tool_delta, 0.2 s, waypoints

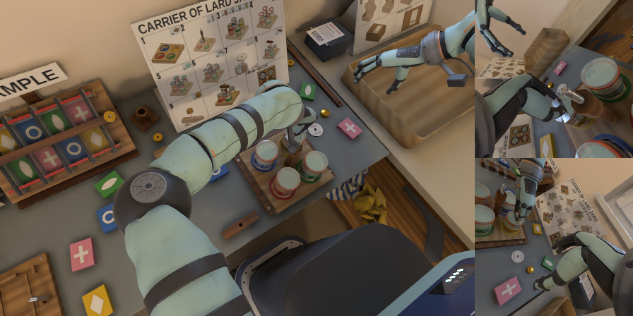R 357 446 407, 0 100 0, -91 0 41, 68, tips 13 -1 104, 18 79 106, 3 80 105. L 189 545 326, 2 100 4, -86 3 -51, 7, tips 12 -26 104, 13 -55 106, 6 -38 53. Base. Camera 656, 5 91 41, 100 -6 0

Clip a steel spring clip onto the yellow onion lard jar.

R501500499500500500501t500501500i500500500m500500500 L500500499500500500502t500502500i500498500m500500500 B500500500
